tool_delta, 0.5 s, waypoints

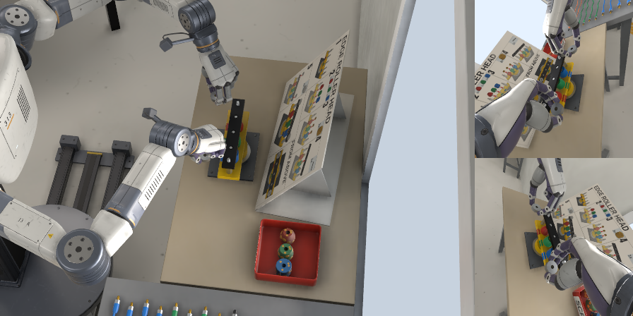R -93 1633 1051, 0 100 0, 74 0 67, 23, tips 16 27 125, 23 65 125, 6 65 125, -10 41 59, -21 40 53. L -67 1632 1235, 0 100 0, -54 0 84, 22, tips 15 -27 124, 24 -65 125, 7 -64 125, -10 -41 59, -21 -41 54. Base. Camera 1768, -1 84 54, 100 1 0

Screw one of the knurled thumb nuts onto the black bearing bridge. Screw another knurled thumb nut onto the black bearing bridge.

R460540487500500530485t500508498i500497499m500494498r499501498l500501499 L459462487500500470485t501491498i499505499m499503498r500498498l500499498 B500500500
